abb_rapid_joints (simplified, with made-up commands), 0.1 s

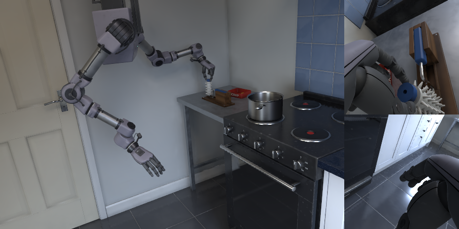R joints -52 6 103 113 24 -65, 117 -286 757, 31 9 -95, 66 -74 15, 96, tips 15 -12 123, 26 105 124, 5 106 125, -16 106 122, -40 102 103. L joints 23 43 73 69 -78 -55, 524 507 1002, 0 0 -100, -73 68 0, 16, tips 15 -25 124, 22 -67 126, 5 -45 62, -12 -43 55, -28 -40 51. Torso joints 598. Camera 246 -1554 1476, -1 94 -33, 99 -3 -10
T_ROB_R: MoveAbsJ [-51.6,5.9,103.3,112.9,24.4,-64.6], v10, fine, tool0;
T_ROB_R: g_MoveTo 96.0;
T_ROB_R: Set_thumb [15.0,-12.1,123.1];
T_ROB_R: Set_index [25.9,105.4,124.4];
T_ROB_R: Set_middle [5.0,106.3,125.3];
T_ROB_R: Set_ring [-16.1,106.2,121.7];
T_ROB_R: Set_little [-39.7,102.0,103.2];
T_ROB_L: MoveAbsJ [22.7,42.6,73.2,69.3,-78.3,-54.8], v10, fine, tool0;
T_ROB_L: g_MoveTo 16.1;
T_ROB_L: Set_thumb [15.3,-24.9,123.9];
T_ROB_L: Set_index [22.3,-67.2,125.7];
T_ROB_L: Set_middle [5.0,-44.9,62.4];
T_ROB_L: Set_ring [-11.8,-43.3,55.3];
T_ROB_L: Set_little [-27.7,-40.0,50.6];
Set_torso [597.6];

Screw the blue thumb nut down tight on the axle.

T_ROB_R: MoveAbsJ [-51.7,5.9,103.3,112.7,24.3,-64.5], v10, fine, tool0;
T_ROB_L: MoveAbsJ [18.0,43.7,78.8,66.8,-72.4,-43.5], v300, fine, tool0;
T_ROB_L: g_MoveTo 19.6;
T_ROB_L: Set_thumb [15.3,-20.9,123.9];
T_ROB_L: Set_index [22.3,-68.2,125.7];
T_ROB_L: Set_ring [-11.7,-43.4,55.3];
T_ROB_L: Set_little [-27.5,-40.1,50.6];
